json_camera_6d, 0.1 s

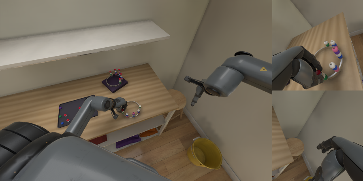R 306 25 526, 0 63 78, 61 -62 50, 96, tips 17 -13 122, 29 106 123, 6 107 125, -18 107 121. L -96 133 725, -1 63 78, -62 61 -50, 9, tips 17 -34 124, 25 -60 125, 6 -58 124, -13 -40 67. Camera 1500, 0 -63 -78
{"right": {"position": [0.306, 0.025, 0.526], "rotation": [-0.793, -0.477, 0.379, 0.609, -0.618, 0.497], "gripper": 0.096, "thumb": [0.017, -0.013, 0.122], "index": [0.029, 0.106, 0.123], "middle": [0.006, 0.107, 0.125], "ring": [-0.018, 0.107, 0.121]}, "left": {"position": [-0.096, 0.133, 0.725], "rotation": [0.783, 0.487, -0.386, -0.622, 0.607, -0.495], "gripper": 0.009, "thumb": [0.017, -0.034, 0.124], "index": [0.025, -0.060, 0.125], "middle": [0.006, -0.058, 0.124], "ring": [-0.013, -0.040, 0.067]}}

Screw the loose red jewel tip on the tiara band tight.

{"right": {"position": [0.306, 0.025, 0.526], "rotation": [-0.793, -0.477, 0.379, 0.609, -0.618, 0.497], "gripper": 0.096, "thumb": [0.017, -0.013, 0.122], "index": [0.029, 0.106, 0.124], "middle": [0.006, 0.107, 0.125], "ring": [-0.018, 0.107, 0.121]}, "left": {"position": [-0.096, 0.134, 0.726], "rotation": [0.772, 0.498, -0.395, -0.635, 0.598, -0.488], "gripper": 0.000, "thumb": [0.017, -0.037, 0.123], "index": [0.025, -0.057, 0.124], "middle": [0.006, -0.058, 0.123], "ring": [-0.013, -0.040, 0.067]}}
